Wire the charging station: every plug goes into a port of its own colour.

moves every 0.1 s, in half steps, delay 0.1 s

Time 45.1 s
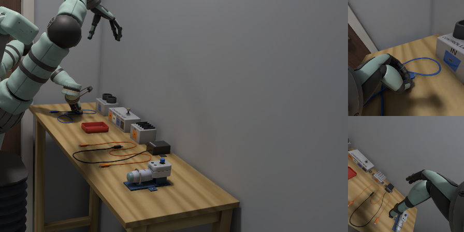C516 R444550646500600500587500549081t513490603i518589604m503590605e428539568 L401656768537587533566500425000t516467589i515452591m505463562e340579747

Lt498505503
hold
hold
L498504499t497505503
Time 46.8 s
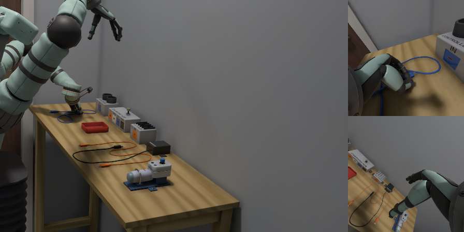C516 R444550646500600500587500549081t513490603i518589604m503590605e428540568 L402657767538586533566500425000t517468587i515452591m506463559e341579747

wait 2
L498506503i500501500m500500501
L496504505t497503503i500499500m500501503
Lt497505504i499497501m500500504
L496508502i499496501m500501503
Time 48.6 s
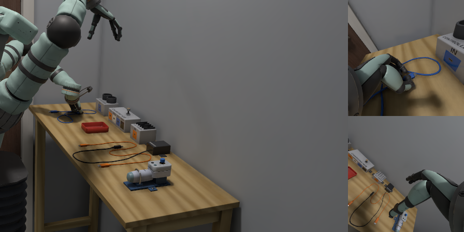C516 R444550646500600500587500549081t513490603i518589604m503590605e428540568 L401656768538586533566499425003t516472589i515448592m506464562e340579747

Lt491512506
hold
Lt497504503i500505500
Lt499502502i501505500
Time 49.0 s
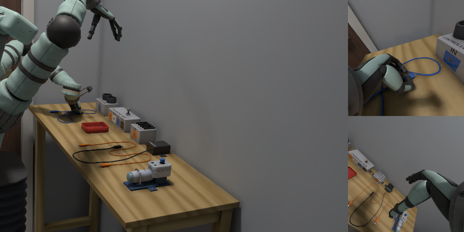C516 R444550646500600500587500549081t513490603i518589604m503590605e428540568 L401656768538586533566499425004t515473589i515449592m506464562e340579747

Lt499501502i501505500
Lt499500502i501505499
Lt498500503i500501500
Lt498499503
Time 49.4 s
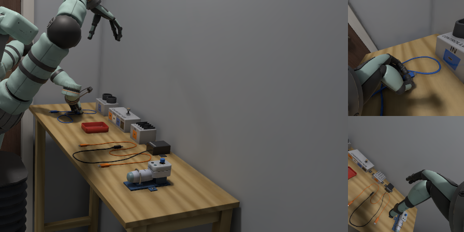C516 R444550646500600500587500549081t513490603i518589604m503590605e428540568 L402657767538586533566500425000t517471588i516453593m506464562e341579747

hold
Lt498498503i500501499
hold
Lt497499503
hold
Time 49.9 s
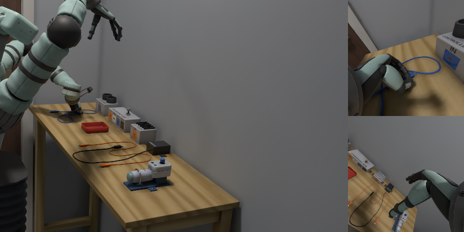C516 R444550646500600500587500549081t513490603i518589604m503590605e428540568 L402657767538586533566500425000t518467588i515452593m506464562e341579747

Lt497500503
hold
Lt497501503
Lt496501503
hold
Lt496501503
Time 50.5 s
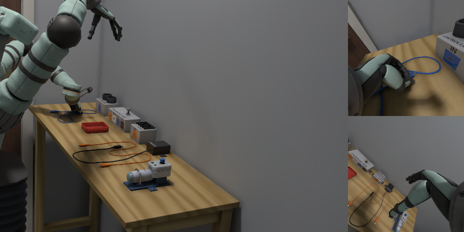C516 R444550646500600500587500549081t513490603i518589604m503590605e428540568 L402657767538586533566500425000t518462587i515452592m506464562e341579747

hold
Lt497504502i500503498
Lt498500501i502508496m500500498
Lt498495498i502512493m500500497
Lt498494498i502512493
Lm500500497
Lt498494498
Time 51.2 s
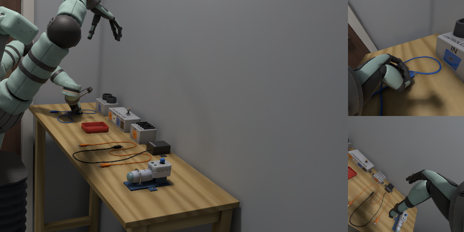C516 R444550646500600500587500549081t513490603i518589604m503590605e428540568 L402657768538586533566500425000t518462586i517454591m506464559e341580747

Lm500500497
hold
Lm500500497
L498506499t498496499i501509494m500500499
L498500499t497505503i500501497m500500502
L498494499t497515504i499490500m500500505
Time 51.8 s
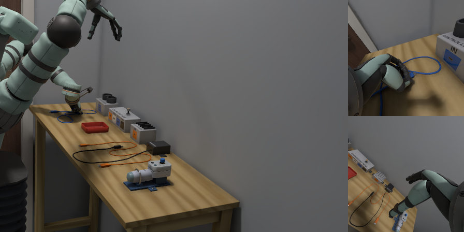C516 R444550646500600500587500549081t513490603i518589604m503590605e428540568 L402657768538587533566500425000t518462586i516454591m506464555e341579747

L497488498t496518504i498486501m500501506
L499480492t497519503m499500505
L499472484
L498472482t500504500
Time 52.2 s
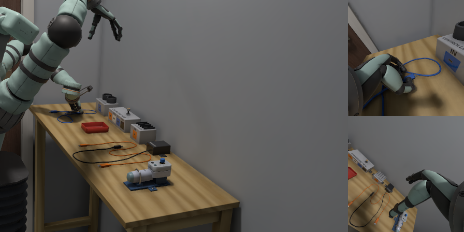C516 R444550646500600500587500549081t513490603i518589604m503590605e428539568 L401655767537587533566500425013t514479590i514442592m505464561e340578747

L499480484t500499500
L498490489
L500494493
L501494496
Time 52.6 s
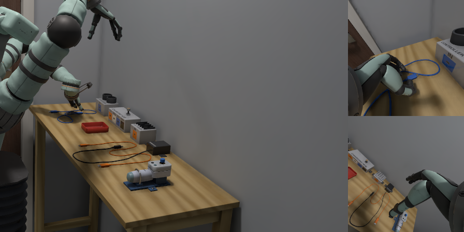C516 R444550646500600500587500549081t513490603i518589604m503590605e428539568 L401651764537587533566500425017t514482590i514440592m505464562e339576746

hold
hold
hold
L497500500t501495500i501505500
L498506503500502500500t500494499i501507498m501500499
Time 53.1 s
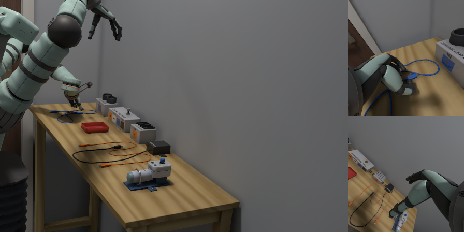C516 R444550646500600500587500549081t513490603i518589604m503590605e428539568 L401650764537587533566500425017t514481590i514440592m505464562e339576746

L500510507500506500500t500499500i500502500m501500500
L501512508500506500500t500499499i500504499
L501516508500506500500t501489496i502512495m500500498
L500516507501506498500t500499500i500501500m499500500
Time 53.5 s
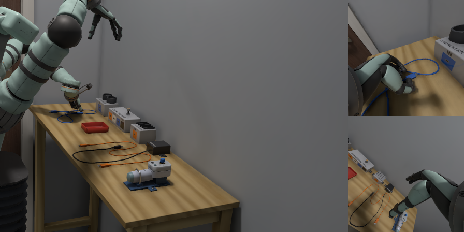C516 R444550646500600500587500549081t513490603i518589604m503590605e428539568 L402653766538587532564500423011t514478590i514445591m506464562e339577746

L499514504501504498500i499496502
L499514502t500505502
L498510499
L498506499
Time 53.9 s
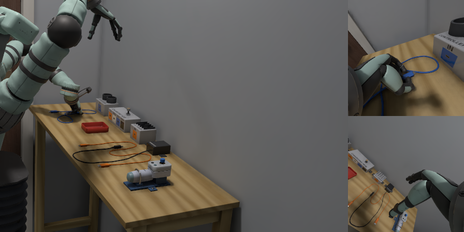C516 R444550646500600500587500549081t513490603i518589604m503590605e428539568 L402657767540586531561500421008t514476590i515446592m505464562e339580747

hold
Li500498501
Li499498501
hold
Lt500498500i500501501
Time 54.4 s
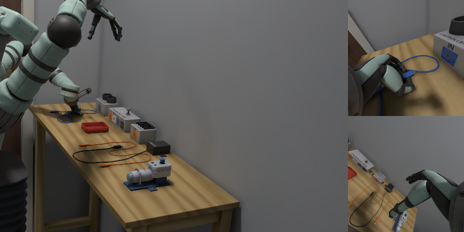C516 R444550646500600500587500549081t513490603i518589604m503590605e428539568 L402658767540586531561500421009t515477590i515445591m505464562e339580747

Lt500495500i500504501
hold
Li500500501
hold
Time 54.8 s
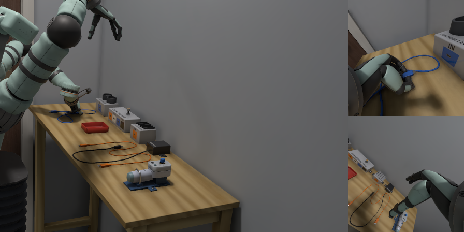C516 R444550646500600500587500549081t513490603i518589604m503590605e428539568 L402658768540586531561500421005t515473590i515447591m505464562e339580747

Li499498500
Lt500502500i500501500
Lt500499499i500505499m501500499
Lt500494497i501509497m501500497
